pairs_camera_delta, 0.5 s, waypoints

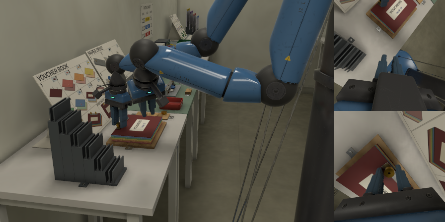R -179 45 1276, 0 94 34, -79 -21 58, 32. L -58 -3 1008, -2 62 79, 93 -27 23, 16. Base. Camera 533, 0 -94 -34

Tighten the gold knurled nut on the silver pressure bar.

R: rotation rx=+0.3 ry=-59.6 rz=-21.9 | L: position x=+0 y=+0 z=+1 | base forward=+0 left=+0 turn_left=+0.0
